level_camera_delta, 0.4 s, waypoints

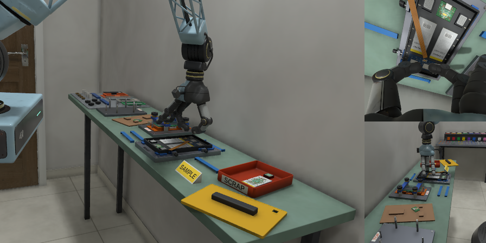R 50 294 1085, 0 100 0, -74 0 68, 14, tips 0 -20 158, 30 125 157, 0 17 160, -30 124 157. Camera 360, 2 23 97, 100 -8 0

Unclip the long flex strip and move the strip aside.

R496511495499470500499t500500500i500500500m500500499r500499500
